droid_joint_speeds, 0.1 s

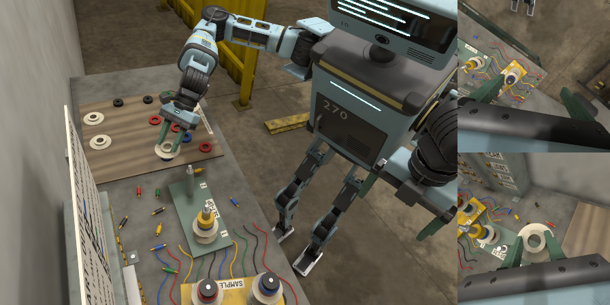R joints 120 63 -103 107 -111 51 39, 599 -317 1024, 63 16 -76, 23 -97 -1, 42. L joints 141 39 -87 78 -71 115 -136, 506 268 1260, 0 0 -100, 0 100 0, 110. Torso joints 451. Base. Camera 985 259 1755, -51 -44 -74, -72 69 9

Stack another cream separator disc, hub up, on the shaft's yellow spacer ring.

[-0.06, -0.56, 0.16, -0.06, -0.18, 0.24, 0.45, 0.71, 0.00, 0.00, 0.00, 0.00, 0.00, 0.00, 0.00, 0.00, 0.000, 0.000, 0.000, 0.00]
